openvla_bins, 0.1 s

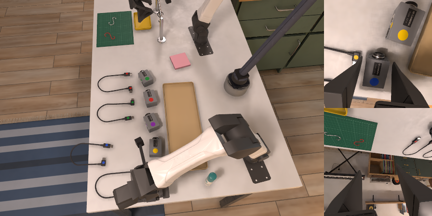R -107 -398 1002, -61 55 57, 47 83 -29, 75. L -46 214 830, -3 24 97, 99 -11 6, 65. Camera 859, 1 -49 -87

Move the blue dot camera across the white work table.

128 128 128 128 128 128 255 128 128 129 128 128 128 221
